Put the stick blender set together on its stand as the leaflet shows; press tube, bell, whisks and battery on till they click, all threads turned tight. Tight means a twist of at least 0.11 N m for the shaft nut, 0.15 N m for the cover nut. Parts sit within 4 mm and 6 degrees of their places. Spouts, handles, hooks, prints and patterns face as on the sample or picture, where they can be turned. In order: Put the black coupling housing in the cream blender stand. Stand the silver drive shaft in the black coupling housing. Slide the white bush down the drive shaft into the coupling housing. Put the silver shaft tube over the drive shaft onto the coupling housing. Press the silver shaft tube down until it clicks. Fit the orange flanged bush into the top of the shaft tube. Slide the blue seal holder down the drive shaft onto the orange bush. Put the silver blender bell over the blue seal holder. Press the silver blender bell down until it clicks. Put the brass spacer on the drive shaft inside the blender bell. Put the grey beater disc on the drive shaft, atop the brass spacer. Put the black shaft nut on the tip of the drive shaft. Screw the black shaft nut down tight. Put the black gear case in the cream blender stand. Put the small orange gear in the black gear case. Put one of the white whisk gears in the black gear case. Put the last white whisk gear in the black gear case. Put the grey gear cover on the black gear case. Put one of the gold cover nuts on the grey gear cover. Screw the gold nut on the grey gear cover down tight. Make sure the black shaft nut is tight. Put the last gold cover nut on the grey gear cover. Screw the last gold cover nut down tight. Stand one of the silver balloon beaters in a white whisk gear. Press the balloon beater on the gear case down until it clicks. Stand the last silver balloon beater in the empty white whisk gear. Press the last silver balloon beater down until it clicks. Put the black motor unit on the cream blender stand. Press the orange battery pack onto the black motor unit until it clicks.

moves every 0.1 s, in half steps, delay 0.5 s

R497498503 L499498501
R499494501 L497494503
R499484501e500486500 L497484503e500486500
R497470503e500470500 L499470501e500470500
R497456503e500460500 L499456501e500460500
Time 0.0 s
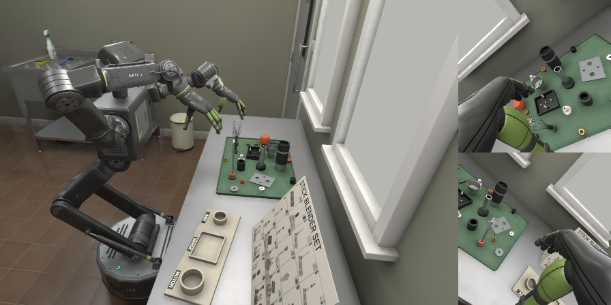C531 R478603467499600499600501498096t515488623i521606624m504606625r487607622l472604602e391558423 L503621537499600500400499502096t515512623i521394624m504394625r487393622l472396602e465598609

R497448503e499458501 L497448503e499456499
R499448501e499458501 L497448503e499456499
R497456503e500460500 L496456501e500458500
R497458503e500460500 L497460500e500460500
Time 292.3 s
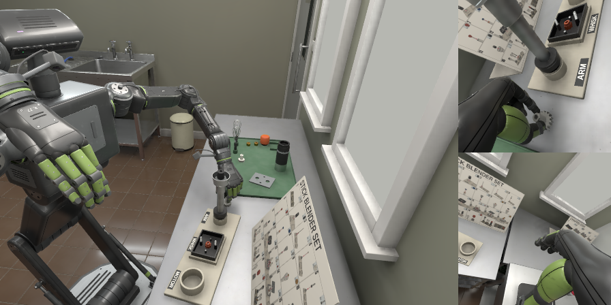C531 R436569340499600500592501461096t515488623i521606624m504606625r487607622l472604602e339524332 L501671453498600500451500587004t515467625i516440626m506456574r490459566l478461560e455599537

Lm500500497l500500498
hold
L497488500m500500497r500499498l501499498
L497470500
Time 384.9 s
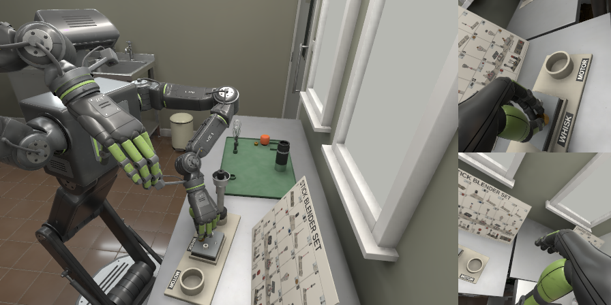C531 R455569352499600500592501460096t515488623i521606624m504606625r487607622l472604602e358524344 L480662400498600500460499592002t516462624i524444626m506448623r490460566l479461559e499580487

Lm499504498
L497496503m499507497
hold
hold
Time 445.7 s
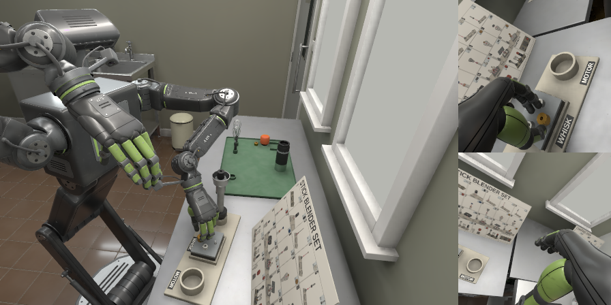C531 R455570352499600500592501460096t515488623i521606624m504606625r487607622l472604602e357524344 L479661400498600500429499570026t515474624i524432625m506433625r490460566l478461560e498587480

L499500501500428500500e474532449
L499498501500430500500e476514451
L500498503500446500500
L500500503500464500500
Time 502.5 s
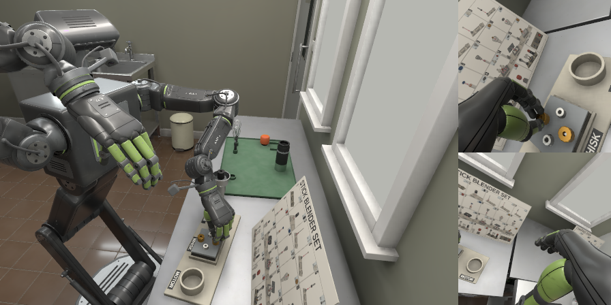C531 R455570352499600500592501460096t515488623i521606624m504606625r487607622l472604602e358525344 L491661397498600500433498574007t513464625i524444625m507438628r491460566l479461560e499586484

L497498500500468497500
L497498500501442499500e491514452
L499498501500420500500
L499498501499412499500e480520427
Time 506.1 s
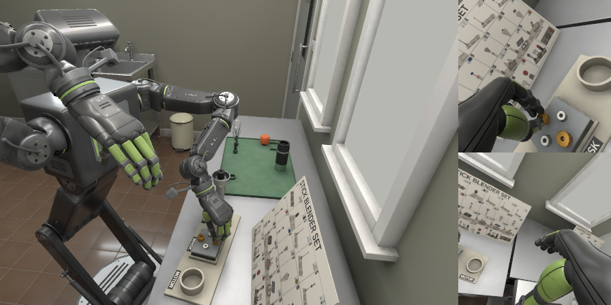C531 R455570352499600500592501460096t515488623i521606624m504606625r487607622l472604602e358524344 L491661396498600500415499552006t514462624i524444626m506438628r491460566l479461560e497589477

L499498501500406500500
L500498503501406499500e462526445
L499498501501410499500e464502448
L499498501499432499500e476484456
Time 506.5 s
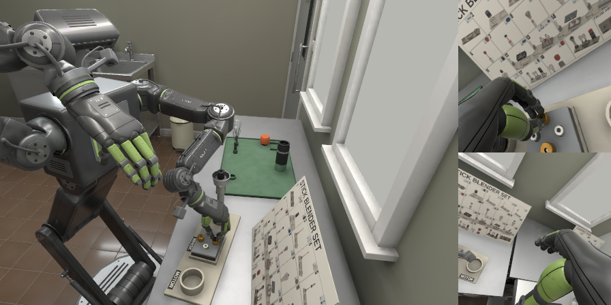C531 R455570352499600500592501460096t515488623i521606624m504606625r487607622l472604602e357524344 L491660396499600499401499484004t515463625i524444626m506444626r491460566l479461560e492594461

L500498503499458499500
L501508504500492500500e496494496
L500516503500526500500
L500512503500560500500e517504525
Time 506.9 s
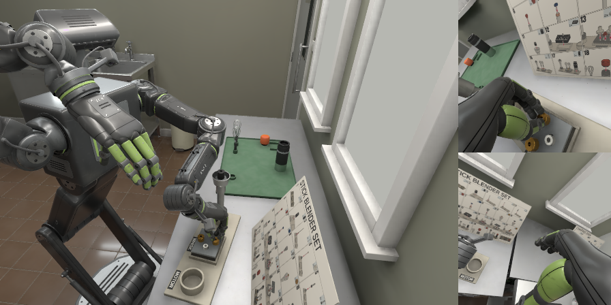C531 R455570352499600500592501460096t515488623i521606624m504606625r487607622l472604602e358524344 L492660396499600500436500423004t515463625i524444626m506444626r491460566l479461560e484599449

L499510501499584501500e527518547
L497510503500594500500e531516556
L497510503500596500500t498500500m500497502e534502562
L497508503501598501500i500501499e534494565
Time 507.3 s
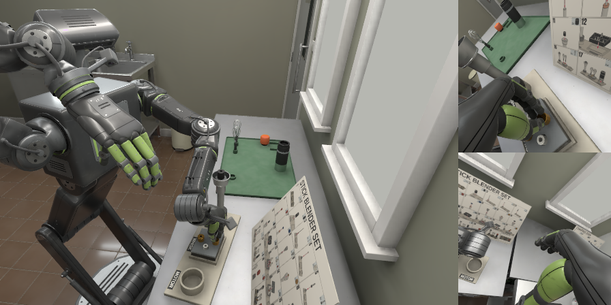C531 R455570352499600500592501460096t515488623i521606624m504606625r487607622l472604602e358524345 L492662396500600501454500411003t515463625i524444626m506445625r491460566l479461560e483597447

L497508503501598501500t497500499m500496502e533486569
L497508503500598500500m501496502e530480572
L499508504500598500500i500501500m501495503e527472575
L499508504501600501500e523472576
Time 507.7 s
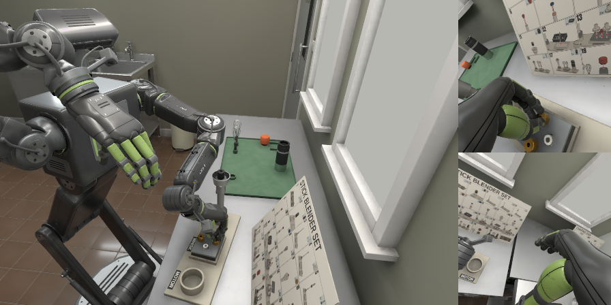C531 R455570352499600500592501460096t515488623i521606624m504606625r487607622l472604602e358524344 L491662396500600500411500453002t517462625i524443626m506446624r491460566l479461560e490598458

L497508506501594501500m501494504e517478573
L496508504500572500500t498500500m501493504e510486552
L496506504500546500500
L496496504500514500500t498501501m501492505
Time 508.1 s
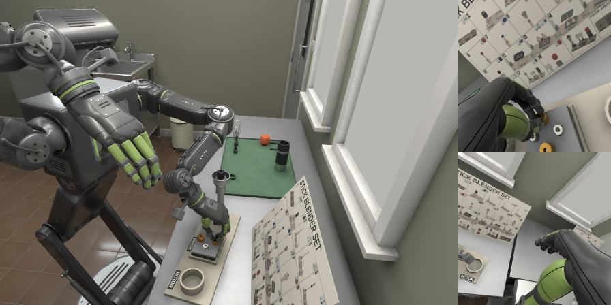C531 R455570352499600500592501460096t515488623i521606624m504606625r487607622l472604602e358524344 L491662396499600500403500523002t516462624i524444625m506447623r491460566l479461560e496593474

L496488504500490500500t499501501m500491505
L497488503500488500500t501500501i499501500m500492504
Lm500497501
L499496501m500504498
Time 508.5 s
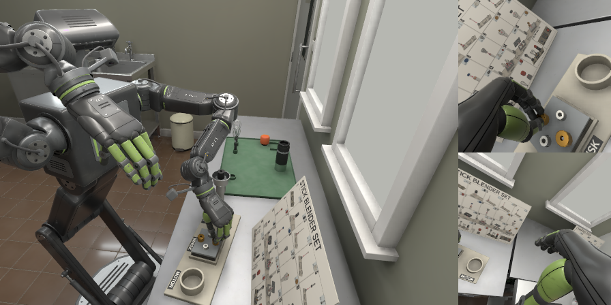C531 R455570352499600500592501460096t515488623i521606624m504606625r487607622l472604602e358524344 L491662396499600500432499573001t515462624i524445625m506447624r491460566l479461560e499588484

Lm500505497
L499496501497498500500m500505497
L499498501497484500500
L500502503499468501500
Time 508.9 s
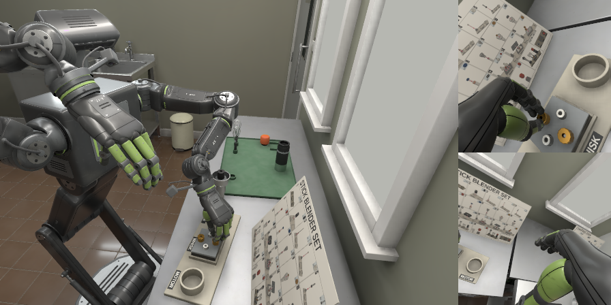C531 R455570352499600500592501460096t515488623i521606624m504606625r487607622l472604602e357524344 L491660396499600501430499571006t514463625i524445625m507438629r491460566l479461560e499588484

L501500501500442500500e491514455
L500498500500418500500
L497498500500408500500t501500499e477524421
L499498501500406500500
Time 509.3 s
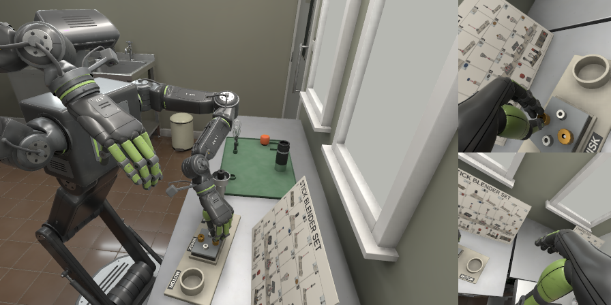C531 R455570352499600500592501460096t515488623i521606624m504606625r487607622l472604602e357524344 L491660396499600499428499570003t514462625i523445626m507444625r491460566l479461560e499589484

L499498501500406500500
L497500503500404500500e464528428
L499498504501406499500e464516434
L499496501500408500500
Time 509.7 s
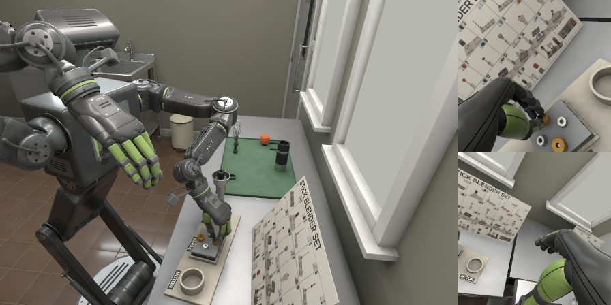C531 R455570352499600500592501460096t515488623i521606624m504606625r487607622l472604602e357524344 L491661396498600499404498528003t514462625i523445626m507444625r491460566l479461560e496593471

L499498501500406500500e464508448
L500498503500410500500e469484446
L501496501500432500500e477480463
L501498501500458500500e484488479
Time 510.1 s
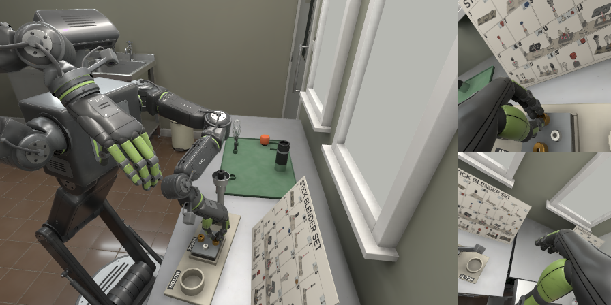C531 R455570352499600500592501460096t515488623i521606624m504606625r487607622l472604602e358524344 L492661396499600499409499458003t515462624i523445626m507444625r491460566l479461560e489599457

L499508504500492500500
L499516504500526500500
L499514504500562500500
L499512501499590501500i501498500e528514545
